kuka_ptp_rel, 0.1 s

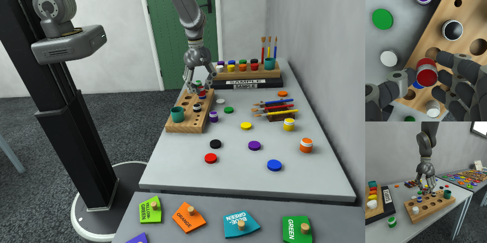R joints -2 48 -6 109 5 27 148, 566 -27 112, 1 0 -100, -98 -21 -1, 29, tips 0 -26 175, 30 23 177, 0 26 178, -30 20 177. Torso joints 918. Base. Camera 549 -961 530, -8 84 -53, 99 0 -14

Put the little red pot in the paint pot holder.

PTP_REL {A1 1.96, A2 -0.99, A3 0.47, A4 3.06, A5 1.38, A6 -2.30, A7 -0.69}
GRIP(14.6)
